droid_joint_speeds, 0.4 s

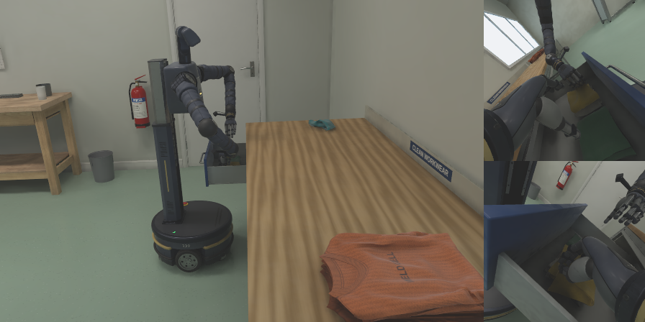R joints 41 50 -99 102 112 -35 -90, 234 -102 648, -17 21 -96, -31 92 26, 0, tips 16 44 122, 21 58 125, 4 57 124, -13 54 121, -28 55 109. L joints 85 58 -145 125 42 11 1, 263 112 769, 1 -37 -93, -3 93 -37, 96, tips 15 12 123, 21 -101 126, 4 -106 125, -13 -107 122, -27 -102 103. Torso joints 665. Base. Camera 479 -2319 1490, -5 94 -34, 100 4 -4

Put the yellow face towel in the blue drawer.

[-0.01, 0.00, 0.02, -0.05, 0.01, -0.03, -0.08, 1.00, 0.000, 0.000, 0.000, 0.000, 0.000, 0.000, 0.000, 0.000, 0.000, 0.000, 0.000, 0.000, 0.000, 0.000, 0.000, 0.00, 0.00, 0.00, 0.00, 0.00, 0.00, 0.00, 0.00, 0.000, 0.000, 0.000, 0.000, 0.000, 0.000, 0.000, 0.000, 0.000, 0.000, 0.000, 0.000, 0.000, 0.000, 0.000, 0.000, 0.000, 0.000, 0.000]
